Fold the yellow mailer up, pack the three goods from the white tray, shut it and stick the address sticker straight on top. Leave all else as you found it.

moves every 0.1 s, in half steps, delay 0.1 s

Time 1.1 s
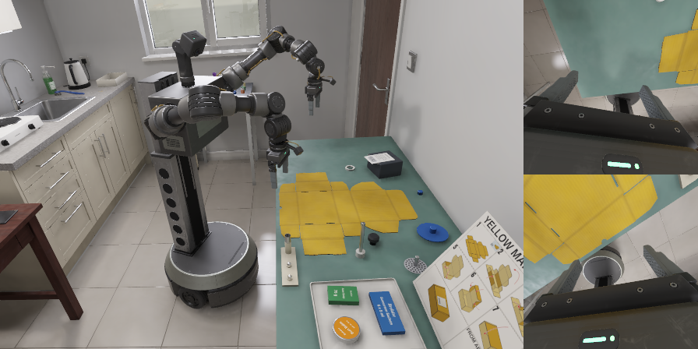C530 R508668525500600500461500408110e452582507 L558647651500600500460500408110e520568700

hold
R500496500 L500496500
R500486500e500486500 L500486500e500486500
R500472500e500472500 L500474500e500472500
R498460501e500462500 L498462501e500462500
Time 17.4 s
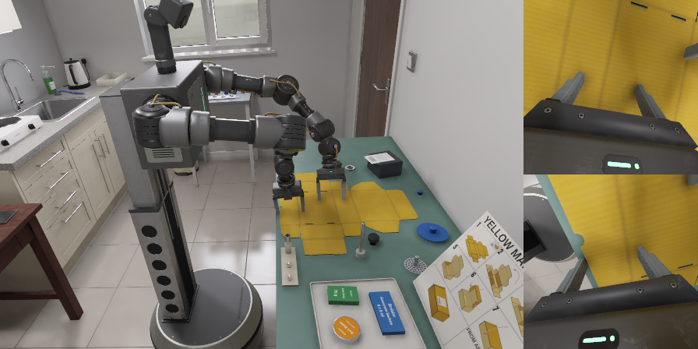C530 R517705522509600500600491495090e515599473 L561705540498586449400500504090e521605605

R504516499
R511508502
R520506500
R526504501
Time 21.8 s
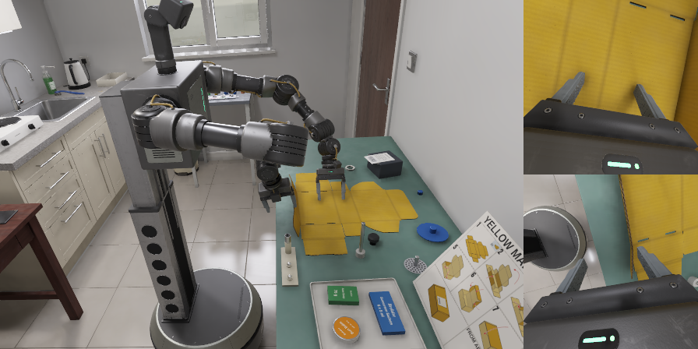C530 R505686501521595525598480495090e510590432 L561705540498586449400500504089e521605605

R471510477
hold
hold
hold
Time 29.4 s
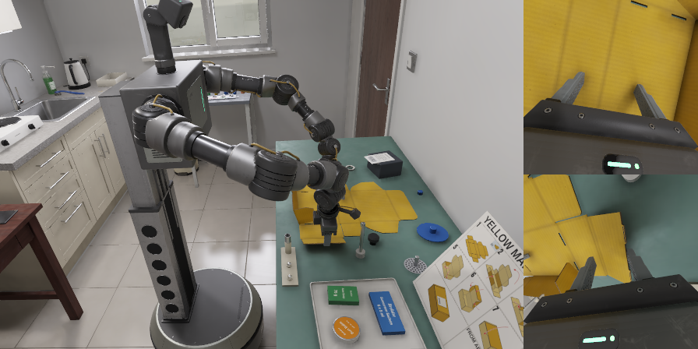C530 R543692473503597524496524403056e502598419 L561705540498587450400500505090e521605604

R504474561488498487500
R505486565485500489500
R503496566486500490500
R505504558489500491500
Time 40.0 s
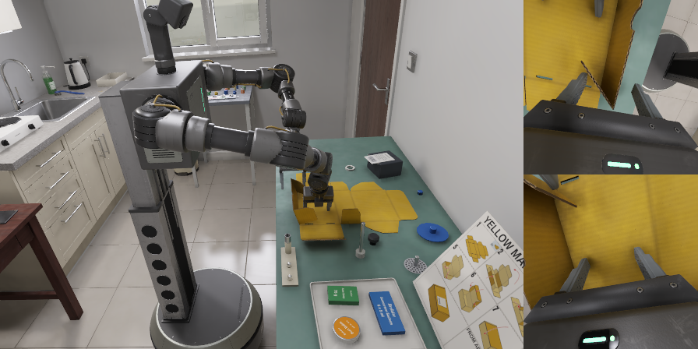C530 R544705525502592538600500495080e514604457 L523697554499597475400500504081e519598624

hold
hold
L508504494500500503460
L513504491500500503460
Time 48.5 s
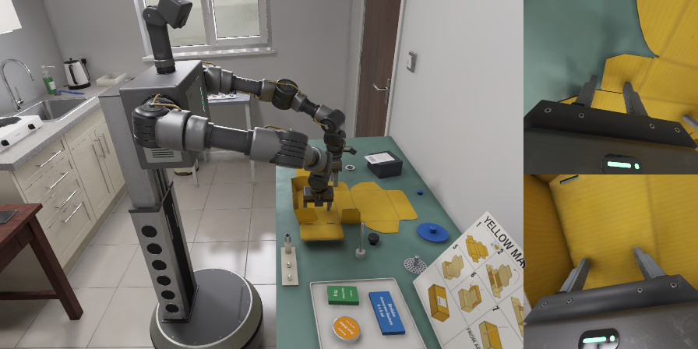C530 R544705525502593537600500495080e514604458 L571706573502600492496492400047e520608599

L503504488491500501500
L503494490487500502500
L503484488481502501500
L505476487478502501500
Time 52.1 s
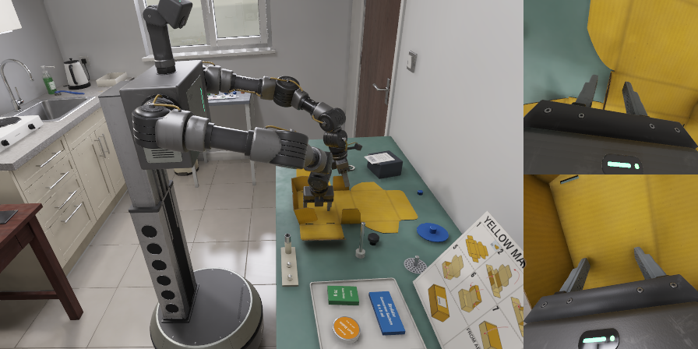C530 R544705525502593537600500495080e514604458 L580696558526597499495500400046e522604596

L506506501498500501496
hold
hold
L506504501501500502496
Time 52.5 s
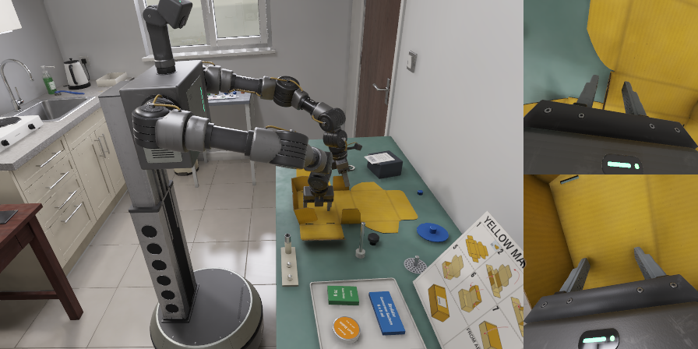C530 R544705525502593537600500495080e514604458 L581696558526597499495500400042e522604596

hold
L506506501500500500496
hold
L504506502500500500496
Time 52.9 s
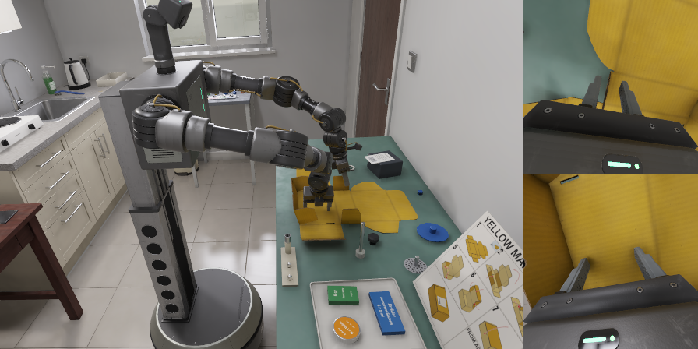C530 R544705525502593538600500495080e514604458 L581696558526596499495500400034e522604596

L506504501
L506504501498500501496
hold
L506506501501500502496
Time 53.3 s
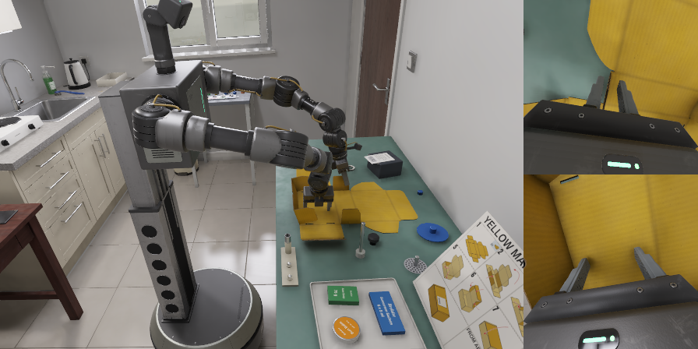C530 R544705525502593537600500495080e514604458 L580696558526596499495500400026e522604596

hold
L506506501500500500496
hold
L506506501498500501496
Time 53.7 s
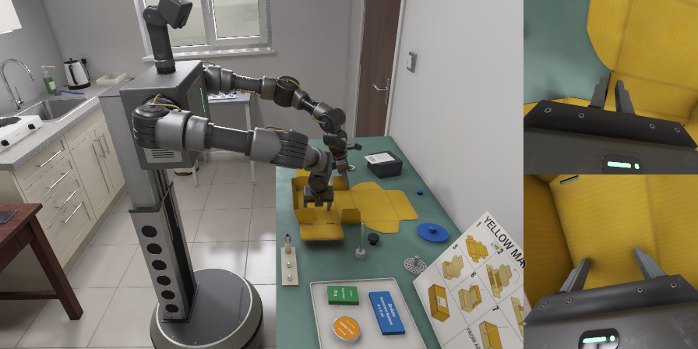C530 R544705525502593538600500495080e514604458 L581696558526596499495500400018e522604596

L506506501
L506506501501500502496
hold
L506504501500500500497
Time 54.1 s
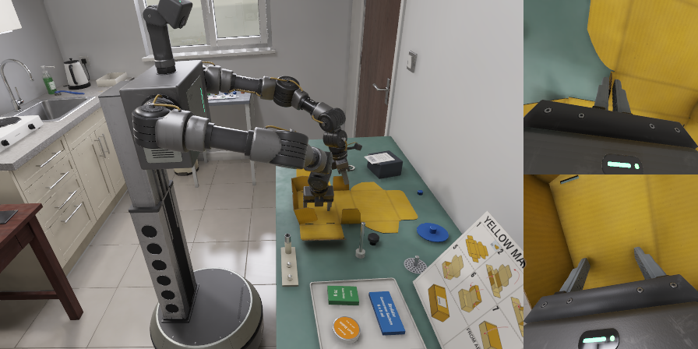C530 R544705525502593537600500495080e514604458 L581696558526597499495500400009e522604595

hold
L506504501498500501497
hold
hold
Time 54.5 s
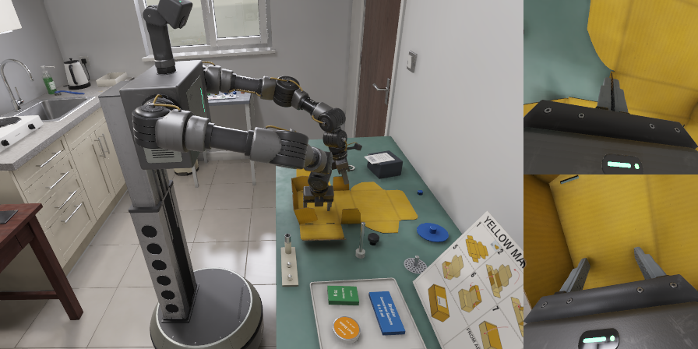C530 R544705525502593537600500495080e514604458 L581696558526597499495500400003e522604596

L503504500501500502505
L498498501
L490490503
L475482503
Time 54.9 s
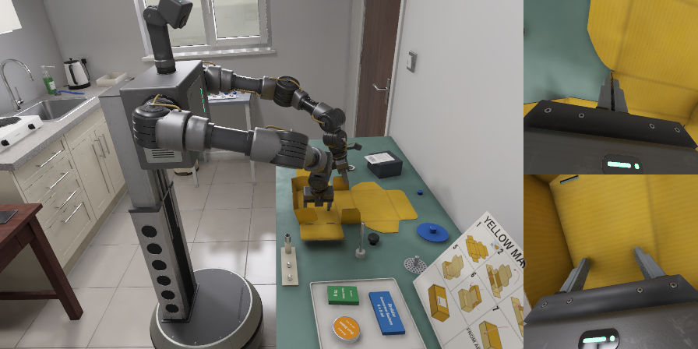C530 R544705525502593537600500495080e514604458 L580696558527596499495501400003e522603598

L464480504499500506505
L455482503e502478533
L448486500
L446496500500502507500
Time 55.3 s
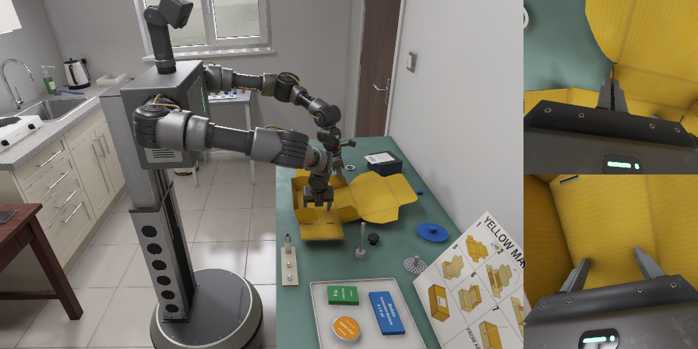C530 R544705526502593537600500496080e514604458 L574692559527596499496500400003e522600604

L443506499
L443518499
L446528500500504510500
L450538499500504510500
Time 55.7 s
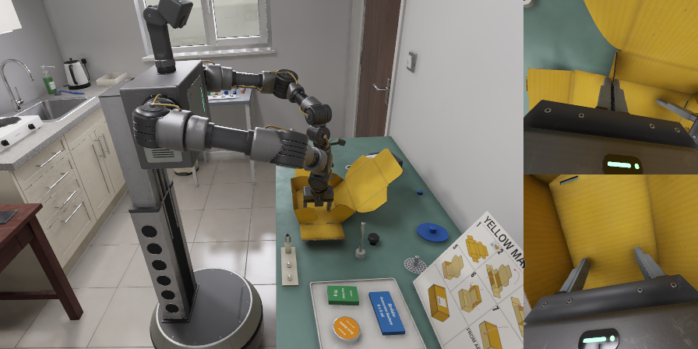C530 R544705526501593538600500496080e514604458 L562691560527596499496500400003e521601612

L457546499
L468550500
L478548501500502507500e496520498
L488542501
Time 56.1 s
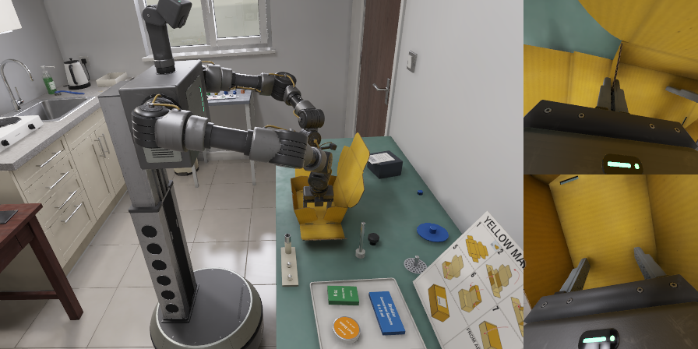C530 R544705526502593538600500496080e514604459 L554696560525597499496500400003e520604613

L497536500
L502534499
L504532499501502504500
L507528500
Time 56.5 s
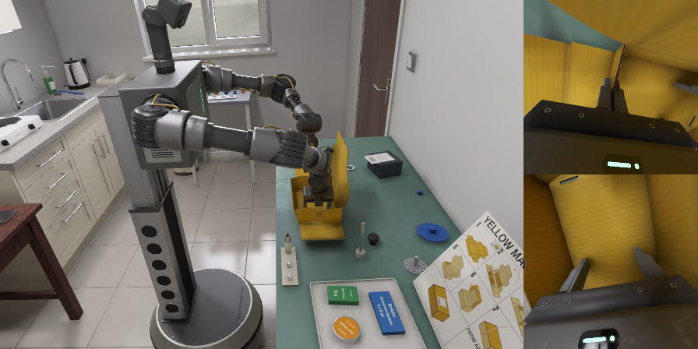C530 R544705526502593538600500496080e514604458 L551700560524597499496500400003e520606613

hold
hold
hold
R502488499498500501460e504480495
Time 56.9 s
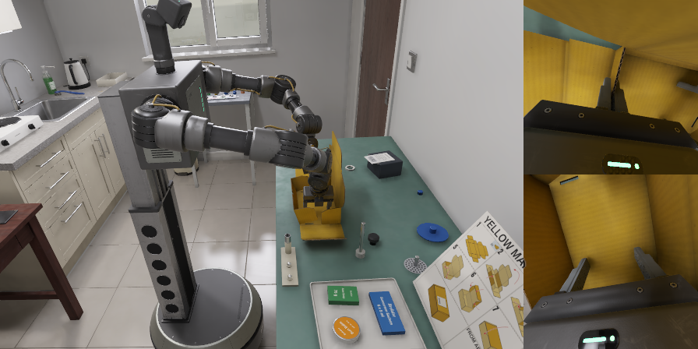C530 R544705526502593538600500495080e514604458 L551701560524597499496500400003e519607613

R502446499498500501460e507450483
R504400499502504499460e510420469 L506516501
R498388494502514499463
R494418482504540495500
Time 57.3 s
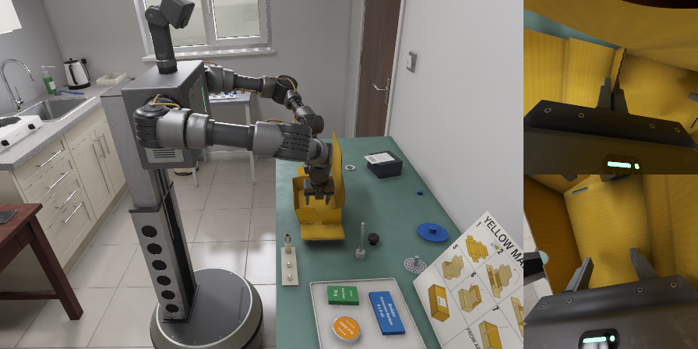C530 R544691525503593538600500493052e516590452 L552701560523597499495500400003e520607612

R497462472507568493500
R500490466510582493500e488512445
R500500463510584493500
R498504462509584491500
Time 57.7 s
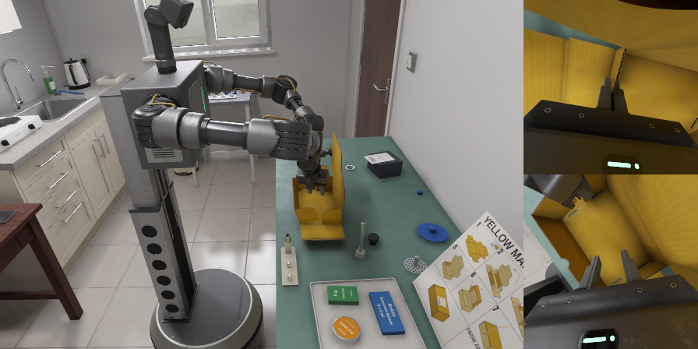C530 R543682519526590535584496446036e513591441 L552701560523597499495500400003e520607613

R495504462509584491500
R495506459509584491500e503518528
R496506461507582490500e511514546
R499512471506562491500
